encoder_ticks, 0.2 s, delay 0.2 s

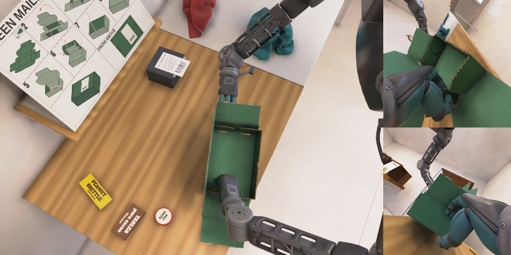R joints 17 25 -58 64 -36 61 52, 359 17 92, -3 80 -61, -3 60 80, 59, tips 15 10 124, 21 83 126, 4 85 126, -13 84 122. L joints -19 41 -16 95 93 -41 -119, 355 257 38, 44 -12 -89, 1 99 -13, 0, tips 21 -34 106, 19 -49 108, 7 -45 62, -10 -43 55. Torso joints 551. Base. Camera 346 551 1138, 11 -41 -91, -98 -18 -4
2247,2328,1389,2778,1637,2740,2636,59,15,10,124,21,83,126,4,85,126,-13,84,122,1828,2517,1864,3125,3104,1581,692,0,21,-34,106,19,-49,108,7,-45,62,-10,-43,55,551,0,0,2048

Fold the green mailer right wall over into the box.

2209,2360,1424,2784,1667,2742,2601,61,15,9,124,21,84,125,4,87,126,-13,84,122,1831,2508,1857,3114,3103,1581,684,0,20,-48,98,24,-32,94,6,-45,63,-10,-43,55,551,0,0,2048
